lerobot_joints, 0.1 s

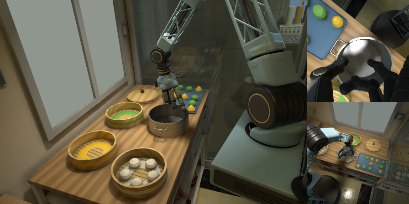R joints 39 29 27 119 -28 44 -130, 560 -189 123, -13 -8 -99, -72 69 4, 55, tips 0 -39 176, 30 129 153, 0 39 178, -30 -25 119. Torso joints 486. Camera 11 672 654, 55 -70 -45, -81 -58 -8
{"j1.pos": 39.2, "j2.pos": 29.3, "j3.pos": 26.7, "j4.pos": 118.6, "j5.pos": -28.0, "j6.pos": 44.4, "j7.pos": -129.6, "grip.pos": 36, "thumb_x.pos": 0.0, "thumb_y.pos": -39.4, "thumb_z.pos": 176.0, "index_x.pos": 30.3, "index_y.pos": 128.9, "index_z.pos": 152.9, "middle_x.pos": 0.0, "middle_y.pos": 38.6, "middle_z.pos": 178.2, "ring_x.pos": -30.3, "ring_y.pos": -25.3, "ring_z.pos": 119.3, "t1.pos": 485.7}

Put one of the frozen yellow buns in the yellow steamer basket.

{"j1.pos": 42.5, "j2.pos": 31.7, "j3.pos": 25.1, "j4.pos": 113.6, "j5.pos": -27.0, "j6.pos": 45.9, "j7.pos": -131.3, "grip.pos": 36, "thumb_x.pos": 0.0, "thumb_y.pos": -39.3, "thumb_z.pos": 176.1, "index_x.pos": 30.3, "index_y.pos": 129.0, "index_z.pos": 152.8, "middle_x.pos": 0.0, "middle_y.pos": 39.0, "middle_z.pos": 178.3, "ring_x.pos": -30.3, "ring_y.pos": -25.2, "ring_z.pos": 119.2, "t1.pos": 485.7}
